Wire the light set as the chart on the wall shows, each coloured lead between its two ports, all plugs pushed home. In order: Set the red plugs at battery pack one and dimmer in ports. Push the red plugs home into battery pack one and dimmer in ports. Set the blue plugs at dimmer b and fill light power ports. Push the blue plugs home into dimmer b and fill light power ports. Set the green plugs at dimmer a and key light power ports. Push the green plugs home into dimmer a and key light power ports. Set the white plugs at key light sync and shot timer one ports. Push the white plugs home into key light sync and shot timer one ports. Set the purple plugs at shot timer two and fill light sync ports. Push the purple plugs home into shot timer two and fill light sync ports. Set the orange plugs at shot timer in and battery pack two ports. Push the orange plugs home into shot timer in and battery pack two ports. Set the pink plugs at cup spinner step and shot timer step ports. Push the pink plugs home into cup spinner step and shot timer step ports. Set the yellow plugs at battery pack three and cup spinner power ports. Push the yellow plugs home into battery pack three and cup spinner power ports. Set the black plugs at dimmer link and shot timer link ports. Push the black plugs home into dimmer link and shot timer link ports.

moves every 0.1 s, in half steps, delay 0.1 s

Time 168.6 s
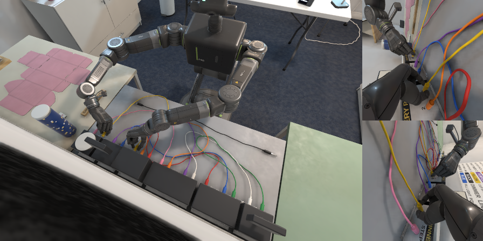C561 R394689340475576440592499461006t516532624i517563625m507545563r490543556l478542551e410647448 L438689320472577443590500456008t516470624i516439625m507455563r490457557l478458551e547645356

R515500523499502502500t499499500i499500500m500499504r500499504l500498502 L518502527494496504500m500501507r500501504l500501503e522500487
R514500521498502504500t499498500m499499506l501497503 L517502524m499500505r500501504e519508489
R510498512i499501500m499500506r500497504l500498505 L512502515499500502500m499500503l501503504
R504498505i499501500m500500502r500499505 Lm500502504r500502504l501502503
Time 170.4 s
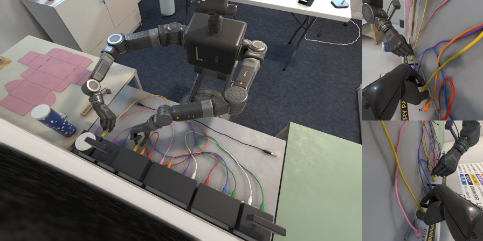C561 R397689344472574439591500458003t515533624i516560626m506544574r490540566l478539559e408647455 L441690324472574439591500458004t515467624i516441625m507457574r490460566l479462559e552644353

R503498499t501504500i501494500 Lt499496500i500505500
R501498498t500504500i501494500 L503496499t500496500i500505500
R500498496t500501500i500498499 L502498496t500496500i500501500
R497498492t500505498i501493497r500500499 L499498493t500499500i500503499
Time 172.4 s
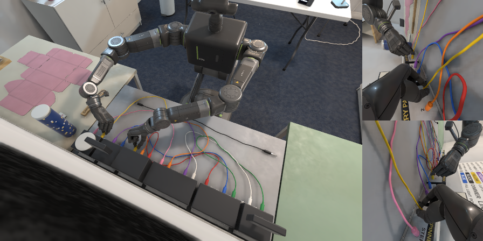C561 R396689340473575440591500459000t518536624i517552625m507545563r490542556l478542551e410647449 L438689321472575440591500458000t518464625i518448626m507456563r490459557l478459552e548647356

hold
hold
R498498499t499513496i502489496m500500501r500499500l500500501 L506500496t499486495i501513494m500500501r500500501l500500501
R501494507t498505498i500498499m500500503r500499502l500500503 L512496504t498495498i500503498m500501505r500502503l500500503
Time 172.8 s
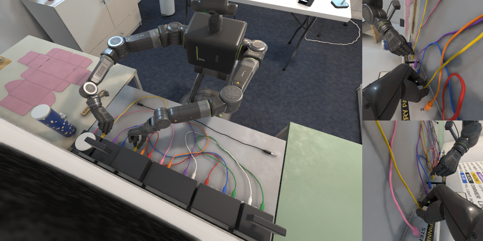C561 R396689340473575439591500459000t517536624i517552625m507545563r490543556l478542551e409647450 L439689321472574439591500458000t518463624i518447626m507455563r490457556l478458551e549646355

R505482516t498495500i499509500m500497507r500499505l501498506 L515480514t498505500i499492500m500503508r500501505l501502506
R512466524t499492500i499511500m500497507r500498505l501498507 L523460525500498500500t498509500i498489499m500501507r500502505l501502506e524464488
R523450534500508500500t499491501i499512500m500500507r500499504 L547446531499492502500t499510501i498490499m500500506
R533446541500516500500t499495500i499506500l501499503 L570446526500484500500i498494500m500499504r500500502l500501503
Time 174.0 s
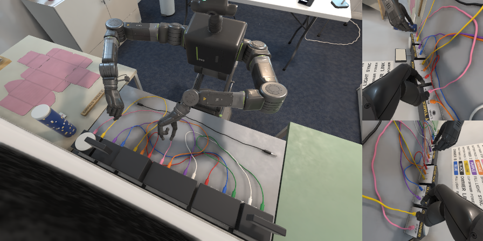C561 R410675358449574456566500425011t515528624i515566625m507543574r490540566l478539560e407634473 L483675324498574433600501499011t515472624i515435625m507456574r490459566l479461559e588630345

R534498522500532500500 L600500493501470498500
R533498523500532500500 L601500491501470498500e563496503
R533498523500532500500 L601500491501470498500e557494507
R533498523500532500500 L601500491501470498500e561498508
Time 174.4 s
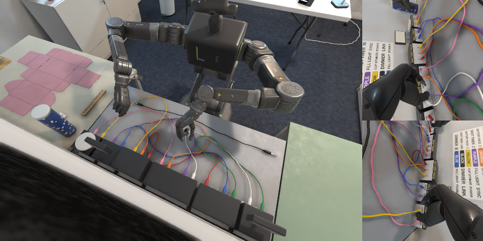C561 R417675363441574469547500412011t515528624i515566625m507543574r490540566l478539560e407634472 L505675323514574434598501521011t515472624i515435625m507456574r490459566l479461559e602630346

R533498523500532500500e502488474 L600500493500470500500e562502511
R533498523500532500500e502486470 L601500491500468500500e563502514
R534498522500530500500e505486464 L601500491501468498500e557502516
R533500523500532500500 L601502491501470498500e560506519
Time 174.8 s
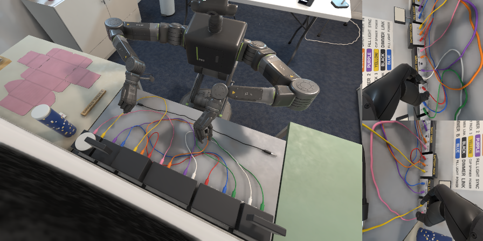C561 R423675369435574483525500403011t515528624i515566625m507544574r490540566l478539560e408632466 L528675321528574439590501543011t515472624i515435625m507456574r490459566l479461559e616630349

R533500523500532500500 L600500493501470498500e561506522
R533498523500530500500 L600498493501470498500e563504525
R530498524500532500500 L601500491500470500500
R530500524500532500500 L601502491500470500500
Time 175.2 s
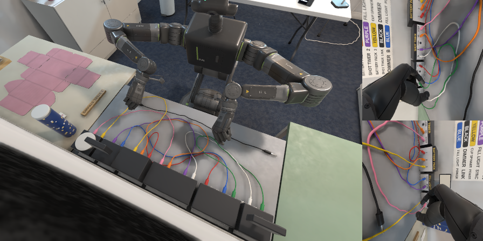C561 R430676374433574498502500400011t515528624i515566625m507544574r490540566l478539560e409629457 L550676320541575447579500561011t515472624i515435625m507456574r490459566l479461559e630632355

R531506523500530500500 L601504491501470498500
R531510523502530501500 L598506492501470498500
R528514523502530501500 L594514492498470499500
R525518522500528500500 L591518493498472499500
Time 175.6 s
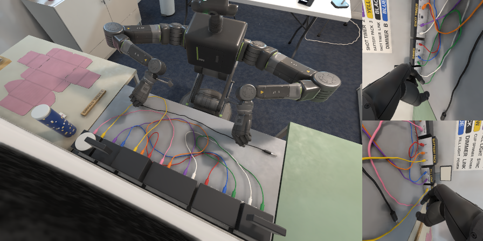C561 R436678380434574514479500402011t515528624i515566625m507544574r490540566l478539560e413628445 L572677318551575458563500578011t515472624i515435625m507456574r490459566l479461559e643636364

R522518518500522500500e516496459 L579518495501476498500e539510533
R517516515500518500500e518490464 L565516495501480498500
R512512511500514500500e514488473 L547512495500486500500
R507508508501510498500e511490483 L532508498500490500500
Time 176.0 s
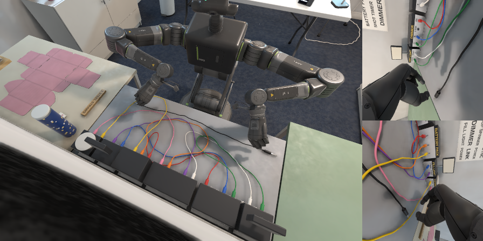C561 R441682384437574524464499407011t515528624i515566625m507544574r490540566l478539560e416627438 L589682317558574467549500587011t515472624i515435625m507456574r490459566l479461559e650639370

R504502506500506500500 L516502499
L505498503
hold
hold
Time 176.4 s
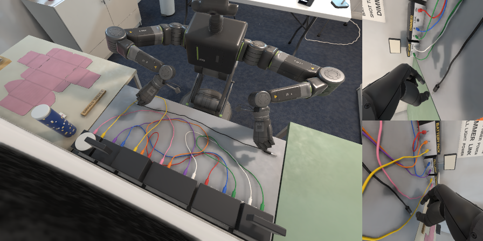C561 R441682385438574526460499408011t515528624i515566625m507544574r490540566l478539560e417626436 L592683317559575469547500588011t515472624i515435625m507456574r490459566l479461559e651639372

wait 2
R499500502 L497498501
R496500503 L496498503
R496500503 L496498503
hold
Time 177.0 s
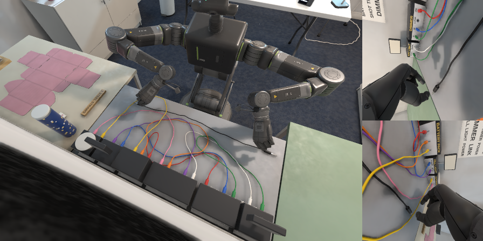C561 R441683384438574526460500408011t515528624i515566625m507544574r490540566l478539560e417626437 L591683317559574469547500588011t515472624i515435625m507456574r490459566l479461559e651639371

hold
hold
R493518505e498494504 L507516499
R487536509e497494505 L516534495
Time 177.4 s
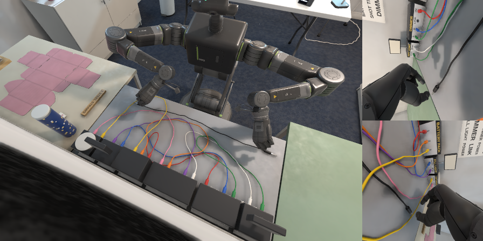C561 R440684385438574526460500408011t515528624i515566625m507544574r490540566l478539560e417626437 L592684317559575469547500588011t515472624i515435625m507456574r490459566l479461559e651640372

R480546512e494508508 L523544489
R478544513 L524544488
R476536512501500498500 L521536490
R481522511 L517522493
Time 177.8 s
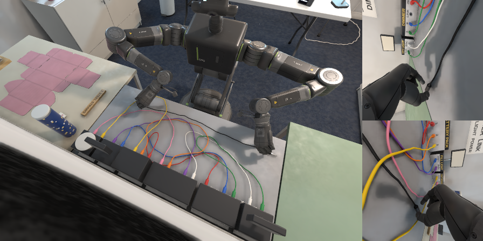C561 R436694387438574527460500408011t515528624i515566625m507544574r490540566l478539560e415629439 L597694314559574469547500589011t515472624i515435625m507456574r490459566l479461559e654643374

R489512508 L510510498
hold
hold
Rt500502500i500498500 Lt500498500i500502500
Rt500505500i500496500 Lt500496500i500504500
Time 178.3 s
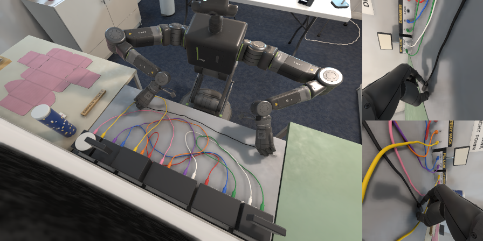C561 R435695388439574527460500408011t514529624i515566625m507543574r490540566l478539560e414630441 L598695313559574469547500588011t515471624i515435625m507456574r490459566l479461559e654643375

Li501505500
Rt501504500i501495500 Lt501496500i501505500
Rt501504500i501495500 L499498502500498500500t500496500i500506500
Ri501495500 Lt500496500i501506500
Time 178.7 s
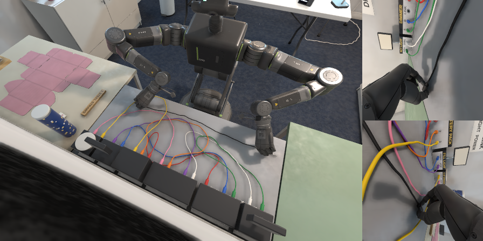C561 R435695387439574527460500408003t515534624i515562626m507544574r490540566l478539560e414630441 L598695313559574469546500589004t515467624i515439626m507456574r490459566l479461559e654643375

Rt500504500i501494500 Lt500501500i501504499
Rt500502499i500496499 Lt501495498i501507497m500500499
Rt501507498i502491497m500500498r500500499l501500499 Lt501489497i502511496m500500497r500500497l500500497
Rt501513496i502486495m500500497r500500497l501500497 Lt501485495i502513495
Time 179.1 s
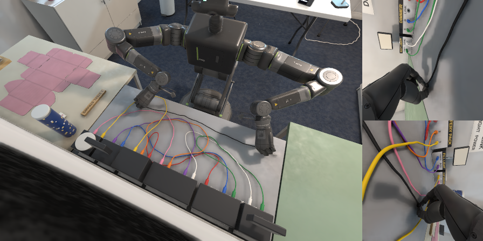C561 R435695387439574526460500408002t515535624i515560626m507544574r490540566l478539560e414630441 L598695313559574469546500589003t515466624i516442625m507456573r490459565l479461559e654643375

R502498501t502514495i503485495m500500497 L498496504m500500497r500500497
R514486494t502515495m500500497r500500497l501500497 L487486509500502500500t502486495i503514495m500500497r500500497l501500498
R528472485500498500500t501512496i502487496m500500497r500500497 L473470513498504499500t502489497i502512496m500500497l501499498
R540454471500488500500t500508498i500491497m500500497l501500498 L461452507498512499500t501494498i501508498m500500497r500500497l501499498
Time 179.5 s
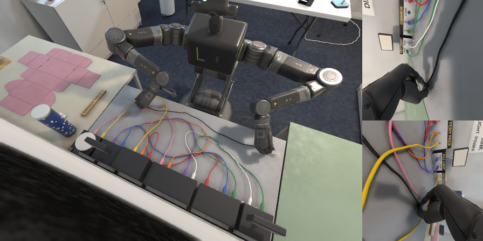C561 R438693386438574526461500408001t515536624i516559626m507544569r490540562l479539556e415628438 L595693315559574468547500588002t515465624i517442625m507456569r490460561l479460555e653643373

R544444457500478500500t500506498i500493498m500500497r500500497l500500498e522462475 L454438497500524500500t500495498i500506498m500500497r500500497l500500498
R547436448500470500500m500500497l500500498 L452432489500532500500m500500497r500499498l500500498
R546436445498468499500t501507498m500500497r500501498l500501498 L455434486500532500500
R545442442498466499500 L454440485500534500500t501493499l500499499
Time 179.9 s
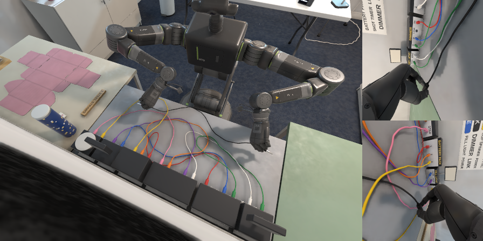C561 R448680374434574514480500402001t515535624i516559626m507544566r490540559l479540553e420621433 L585679312552574457564500577003t515466624i516442625m507456565r491459558l479460553e651639372

R545448442500464500500 L454448485500536500500t501492498r499499499
R546460445500464500500t501508498i501492498r500502499l500501500e517476488 L455462486500534500500
R546470445498464499500t501510497i502491497m500501499l500501499 L455470486499534502500t501491498i501508498m500500499
R546480445498464499500t501511496i502489496 L455480486499534502500t501490497i502510497r500499499l500500499
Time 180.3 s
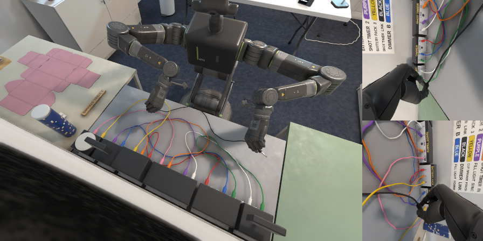C561 R458671361433574496507500400001t515535624i516559626m507544565r490542558l478541553e424616430 L574671308539574445582500558002t515466624i516441625m507456565r490458558l479459552e650637371

R548490446500464500500t501513496i502488496m500501499r499501499 L457490487499534502500t501492498i502509498m500499498
R546496445500464500500t502514495i502487495l500500499 L457496487500534500500t501491497i502510497r500499499l500499499e495494493
R546496445498464499500t502515495i502486495m500500499r500501499e511504479 L457496487500536500500t501489497i501511496e490488493
R545498447498464499500e513504480 L456496489500534500500t501488496i501513495e489494490
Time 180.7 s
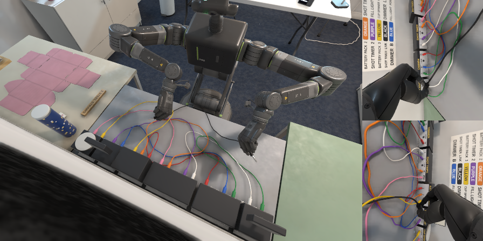C561 R469670348437574479533501406001t515536624i516559625m507545564r490543557l478541551e427617425 L565670304523574437594500535002t516465624i516442626m507455563r490457556l478458551e649636370

R548496446498464499500e513506480 L456496489500534500500t501486495i502514495r500500499
R545500447498464499500r500500499e514514476 L457500487500534500500i502513495
R544498444498464499500e514514476 L458498485499536502500t501487496i502512496
R544504444501464498500e514514476 L458504485500536500500t501486495i502513495
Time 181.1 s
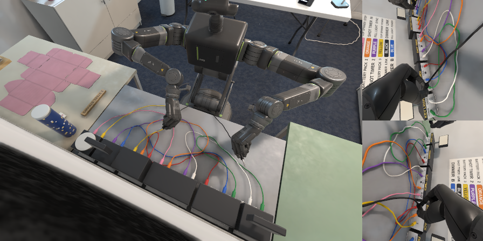C561 R479670335445574462557500418001t515536624i516559625m507545563r490543556l478541551e430618420 L555670300506574434600500509002t516465624i516442626m507455563r490457556l478458551e646634367

R545510442501464498500e518514473 L456508485500534500500
R542516439498464499500 L454514481499534502500
R541526438498464499500 L453524478499534502500t501489496i502511496
R537534436498466499500 L454532476498534499500t501490497i502510497
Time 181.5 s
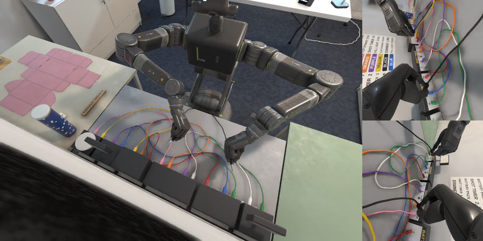C561 R490674320457574449577500436001t515536624i516559625m507545563r490543556l478541551e435622413 L544674296489575434599500484002t516465624i516442625m507455563r490457556l478458551e639635361

R533538438498468499500 L455536477498532499500t501495498i501506498
R528538445500472500500 L459536479500528500500m500501501r500500501l500501501
R523532455500476500500 L466530483499524502500
R518524469498482499500 L475524487497518501500l501501501
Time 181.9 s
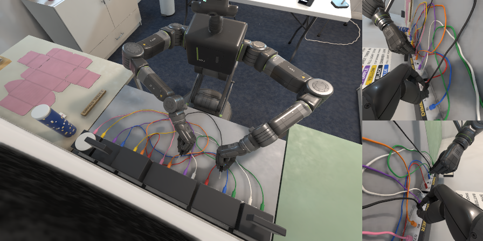C561 R497682308469575441589501453001t515536624i516559625m507545563r490543556l478541551e442629406 L535682290475575438593500464003t516466624i516442625m507455564r490457557l478459552e631640355

R510516480498488499500 L484516492498512499500
R505508491t501513496i502488496 L490506497500506500500
Rt501509498i501492498
Rt501507498i501494498r500500501
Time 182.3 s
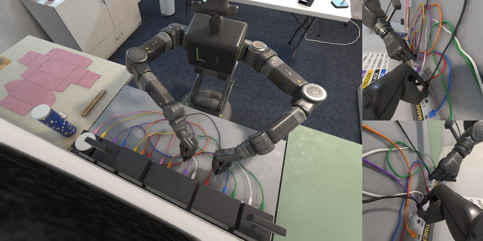C561 R499685304472574439591500458001t515535624i516559626m507545563r490543556l478541551e444631404 L533685289472574439591501458003t516466624i516442625m507456564r490457557l479459552e628643353

Rm499500501l501500501
hold
R498498504m500499502r500499501
hold
R497498505e503496499
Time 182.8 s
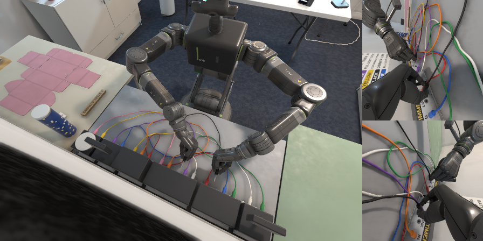C561 R499685304472574439591500458001t515535624i516560626m507544565r490542558l479541552e444631404 L533685289472574439591501459003t516466624i516442625m507456564r490457557l479459552e628643353

hold
hold
hold
hold
R491504500501500498500 L502504492501502498500
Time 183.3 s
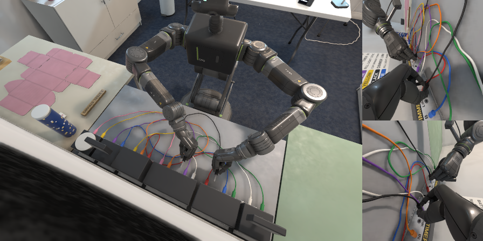C561 R498685305472574439591500458001t515535624i516560626m507544565r490542558l479541552e444630404 L533685289472574439591501459003t516466624i516442625m507456564r490457557l479459552e628643353

R481512497503500499500 L506512483504504497500
R477514497503500499500 L505516480504506497500
R481512497 L504512484503504499500
R487506500501500498500 L503506490502502501500
